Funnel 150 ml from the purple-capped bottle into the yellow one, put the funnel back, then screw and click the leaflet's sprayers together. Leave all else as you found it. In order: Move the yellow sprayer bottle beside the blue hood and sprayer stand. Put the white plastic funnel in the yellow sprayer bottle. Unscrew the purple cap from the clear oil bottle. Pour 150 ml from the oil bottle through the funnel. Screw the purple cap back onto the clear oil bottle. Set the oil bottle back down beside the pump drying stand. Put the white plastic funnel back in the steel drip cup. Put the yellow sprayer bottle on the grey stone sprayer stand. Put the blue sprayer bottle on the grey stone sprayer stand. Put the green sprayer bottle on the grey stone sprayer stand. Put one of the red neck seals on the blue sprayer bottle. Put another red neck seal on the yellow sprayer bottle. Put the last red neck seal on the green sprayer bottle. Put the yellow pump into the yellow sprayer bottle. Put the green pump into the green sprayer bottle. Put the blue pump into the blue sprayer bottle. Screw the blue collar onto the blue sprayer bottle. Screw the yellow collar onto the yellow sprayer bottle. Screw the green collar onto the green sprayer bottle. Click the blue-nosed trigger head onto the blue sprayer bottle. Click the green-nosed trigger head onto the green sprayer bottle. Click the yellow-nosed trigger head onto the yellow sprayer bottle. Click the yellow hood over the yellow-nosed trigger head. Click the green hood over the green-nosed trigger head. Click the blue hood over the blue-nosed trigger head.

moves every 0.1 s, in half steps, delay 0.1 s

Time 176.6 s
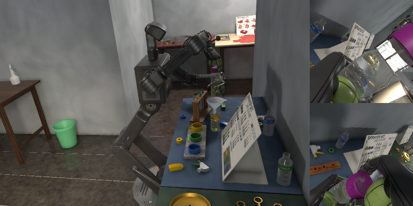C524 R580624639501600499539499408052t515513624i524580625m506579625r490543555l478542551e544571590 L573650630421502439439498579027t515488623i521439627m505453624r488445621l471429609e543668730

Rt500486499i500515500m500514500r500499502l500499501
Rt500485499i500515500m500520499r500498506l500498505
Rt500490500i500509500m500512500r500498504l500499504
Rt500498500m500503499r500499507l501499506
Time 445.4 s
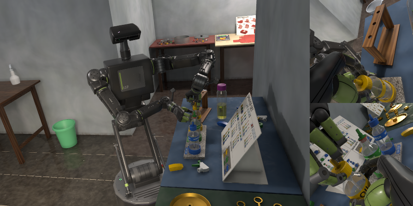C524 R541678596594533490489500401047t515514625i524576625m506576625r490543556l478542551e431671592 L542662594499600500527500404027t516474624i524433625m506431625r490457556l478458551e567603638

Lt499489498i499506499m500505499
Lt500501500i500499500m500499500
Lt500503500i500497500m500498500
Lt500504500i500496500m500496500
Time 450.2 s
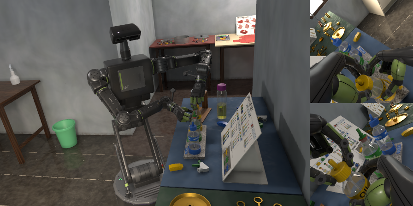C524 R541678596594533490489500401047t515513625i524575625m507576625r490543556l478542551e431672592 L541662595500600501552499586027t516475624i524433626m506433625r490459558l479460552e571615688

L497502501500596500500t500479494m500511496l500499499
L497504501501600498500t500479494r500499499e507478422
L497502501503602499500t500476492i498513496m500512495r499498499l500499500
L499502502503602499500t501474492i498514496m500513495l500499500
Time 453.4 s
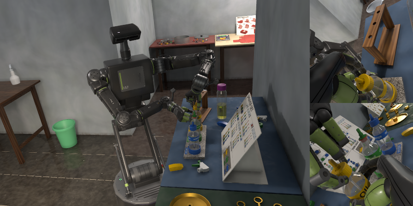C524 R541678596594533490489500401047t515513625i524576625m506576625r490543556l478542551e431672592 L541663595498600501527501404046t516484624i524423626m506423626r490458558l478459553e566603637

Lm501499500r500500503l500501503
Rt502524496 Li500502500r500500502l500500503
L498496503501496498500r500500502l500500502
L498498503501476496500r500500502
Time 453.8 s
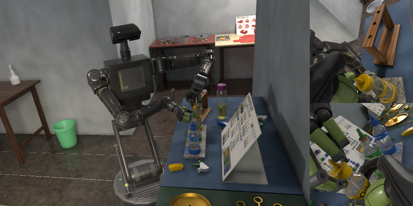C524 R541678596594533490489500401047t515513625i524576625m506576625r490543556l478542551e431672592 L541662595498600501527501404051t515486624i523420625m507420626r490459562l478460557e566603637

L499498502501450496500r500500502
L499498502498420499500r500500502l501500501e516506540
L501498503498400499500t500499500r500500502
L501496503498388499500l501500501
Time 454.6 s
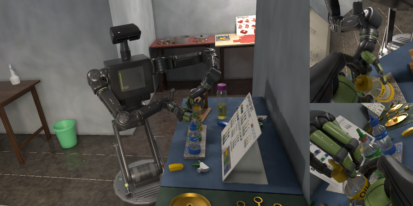C524 R541678596594533490489500401047t515513625i524576625m506576625r490543556l478542551e431672592 L542663595501600501600499501050t515486624i524421625m507420626r490459566l479461559e573607661

L496496502498386499500
L496496502496396499500
L497496501496404499500
L496496499497416501500
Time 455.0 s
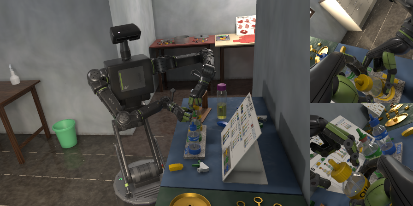C524 R541678596594533490489500401047t515513625i524576625m506576625r490543556l478542551e431672592 L542663595501600501568498573050t515486624i524421625m507420626r490459566l479461559e572612681

L494496501497430501500
L497496501498452499500
L497496501500478500500
L497498501500494500500
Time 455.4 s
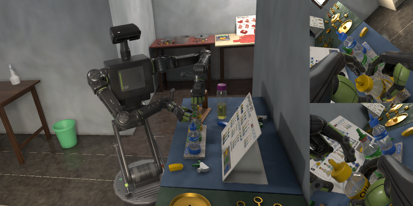C524 R541678596594533490489500401047t515513625i524576625m506576625r490543556l478542551e431672592 L541662595501600501530499595050t515486624i524421625m507420626r490459566l479461559e571615689

hold
hold
Lt500488500i500512500m500512500
hold
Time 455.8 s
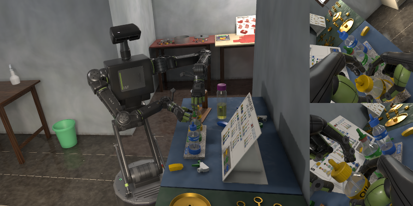C524 R541678596594533490489500401047t515513625i524576625m506576625r490543556l478542551e431672592 L541662595501600501529499596050t515485624i524421625m507421626r490459566l479461559e571615689

Lt500489500i500512500m500512499
Lt500497500i500505500
Lt500495498i500503499
Lt501481494i499508497m499509496r500500498l500500498
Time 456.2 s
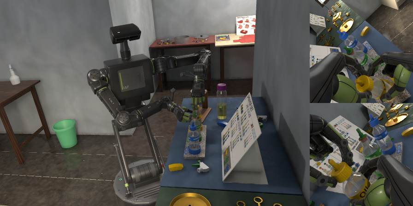C524 R541678596594533490489500401047t515513625i524575625m506576625r490543556l478542551e431672592 L541662595500600501529499596031t515477625i524432626m507431626r490459566l479461559e571615689

Lt503468488i498514495m499515493r500500497
Rt503525496 Lt503467488i498516495m499516493l501500497
L497498501500512500500t503467488i498517495m500517494r500500497
L497498501500530500500r500500497l501500498
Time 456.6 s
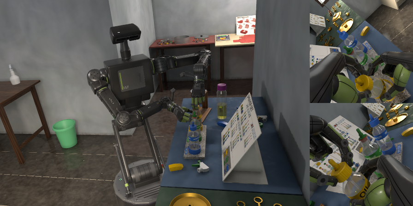C524 R541678596594533490489500401047t515513625i524575625m506576625r490543556l478542551e431672592 L541663595500600501530499595027t516475624i524433625m506432625r490459563l479461557e571615689

L497498501500552500500l500500498
L499500502503574499500r500500497l500500498
L499500502503582499500t503470489i497515495m499515493l500500498e508478452
L497500501500574500500t503471490i497514496m499515494r500499497l500499498
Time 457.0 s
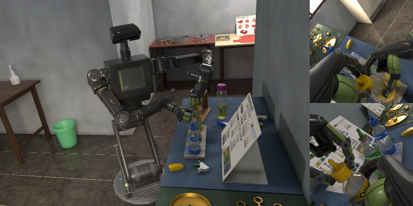C524 R541678596594533490489500401047t515513625i524575625m506576625r490543556l478542551e431672592 L541663595501600501567499574027t515475624i525433625m507432625r490460560l479461554e572614685

L497502501500564500500t503472491m499514495l500499498
L496502502500558500500r500499498l500499498e502484451
L498500503501558498500i498514496r500499498
L499500502501558498500
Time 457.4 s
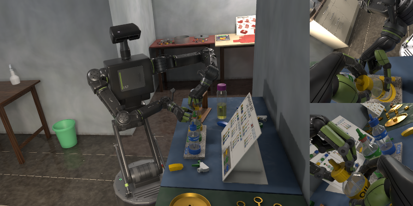C524 R541678596594533490489500401047t516513625i524575625m506576625r490543556l478542551e431671592 L541663595500600500594500535027t516475624i524433625m506432625r490459557l478459552e573609674

L499502502503558499500
L497502501503558499500t502474491i497513496m500513495r499499500l500499499
L497502501501558498500
L498502503500558500500t502474492l500499500e493490449
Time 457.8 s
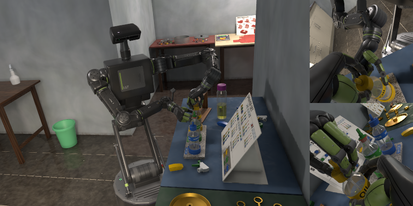C524 R541678596594533490489500401047t515513625i524575625m506576625r490543556l478542551e431672592 L541663595500600501600500492027t516475624i524433625m506432625r490458556l478459551e573607662

L498500503500558500500t502472491i498514496m499514495
L499500502501558498500t502471490i498515496
L497502501501558498500
L497500501501558498500e487492455
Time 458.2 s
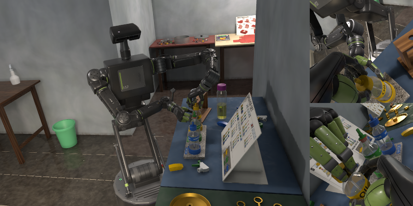C524 R541678596594533490489500401047t515513625i524576625m506576625r490543556l478542551e431671592 L541663595500600500587500451027t516475624i524433625m506433625r490457556l478458551e571605652

L497500501501558498500
L496500502501558498500t501473491i498514496m500513495
L496500502501558498500
L499500502501558498500t498474491m500512495e487492469
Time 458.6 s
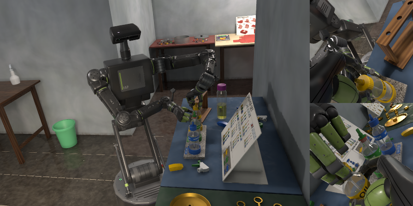C524 R541678596594533489489500401047t515513625i524575625m506576625r490543556l478542551e431672592 L541663595500600501559501419027t519475624i523433626m505433625r490457556l478458551e569604643

L499500502501556498500
L499500502499554497500t494473491
Rt501524495m499489497 L497500501499542497500t493472490i499515495
R499498502500500500500 L499498502500490500500
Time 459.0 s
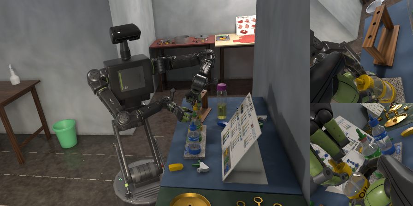C524 R541678596594533489488500401047t516513625i524575625m506575625r490543556l478542551e431672592 L541663595500600501523501403027t522475624i522432626m505435625r490457556l478458551e566603637

Lt490472490i499516495
hold
hold
Lt491472490
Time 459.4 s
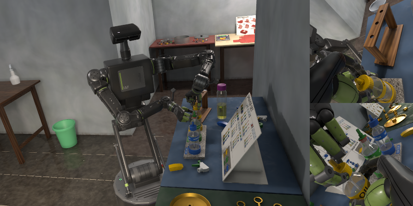C524 R541678596593534488488500401047t515513625i524575625m506575625r490543556l478542551e432672593 L542663595500600501532501405027t520475624i523432625m505434625r490457556l478458551e567604638

R497498501t501517498i499492499m500493499 Lt496480494i500511497m501509497
Rt500505500i500498500m500498500 Lt498494499i500503499m500503499
Rt500499500i500501500m500501500 Lt500501500i500499500m500499500
Rt500497500i500503500m500503500 Lt499503500i499497500m499497500
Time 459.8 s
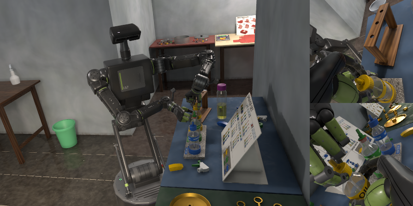C524 R541678596593534488488500401049t515512625i524576626m506576625r490543556l478542551e432672593 L541663595500600501532501405029t521476624i523432625m505433625r490457556l478458551e567604638

Rt500495500i500506500m500506500 Lt499505500i500495500m500494500
Rt500488499i500515499m500515500r500499502l500500503 Lt496511500i500489500m501487500r500502504l500500503
Rt500492500i500512500r500498506l501498505 Lt496508500i501491500m501490500r500501504l501502505
Rt500497500i500507500m501507500r500499504l501497505 Li501495500r500501507l501502506
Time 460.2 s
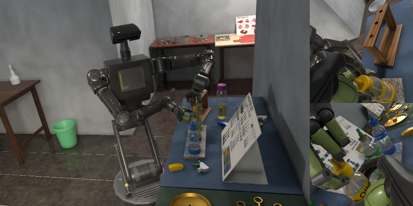C524 R541678596594534489489500401069t515503624i524587625m506587625r490542557l478542553e431672593 L541663595500600501531501405046t518484624i523423626m505423625r490459558l478458553e567604638

Rr501497504l501498504 Lt498501500m501499500r500501505l500501503
Rr501498503l500499504 Lr500501505l500500502
R496498502r500499503l500500502 L496494502r500500502l500500502
R489494502l500500502 L496480502t499499500r500500502e499486504
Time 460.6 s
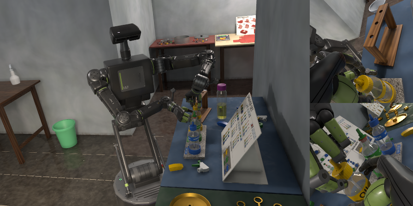C524 R541678596594534489489500401073t515503625i524591625m507591625r491539563l479539558e431672592 L541663595500600501531501405051t516486624i524420626m507420625r490460565l478460557e567604638

R478492504r500500502e483516508 L497462501e494470501
R462486506r500501502e470526508 L496438499l501501501e493460503
R446480504 L494414501e491456506
R433470495498498503500 L496396502e481428506
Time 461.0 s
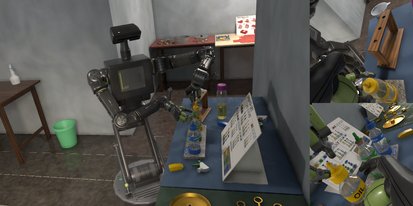C524 R535676596594534489489500401073t515503625i524591625m507591625r490540565l478539560e427675593 L541653595500600501531501405051t515486624i524420626m507420625r490460566l478461559e566598638

R422466483497494512500 L497390501e466398508
R412462466495492518500 L497404501e458400508
R403458450493490524500 L497428501e459422506
R397454441491488528500 L499462502500498500500e475456505
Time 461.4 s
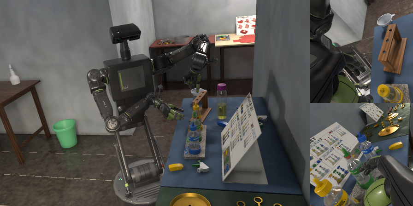C524 R517669591590543492493496400073t515503625i524591625m507591625r490540566l478539560e415674584 L541632595500600501531501405051t515486624i524420626m507420625r490460566l479461559e559579640

R397452439491486530500 L499488502
R398452440491486530500e411440432
R399452443491486530500e407430438
R395452440490486532500e400422448
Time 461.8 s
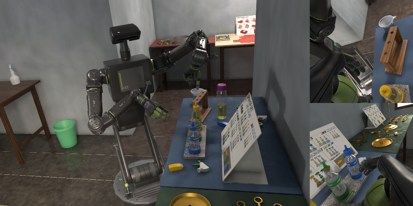C524 R495661578579561497505489401073t515503625i524591625m507591625r490540566l478539560e397665569 L541629595499600501532501405051t515486624i524420626m507420625r490460566l479461559e556574641

R395452440491486530500e392418463
R397452441491486530500e386416475
R397452441491486530500e385412491
R397452441491486530500e383414507
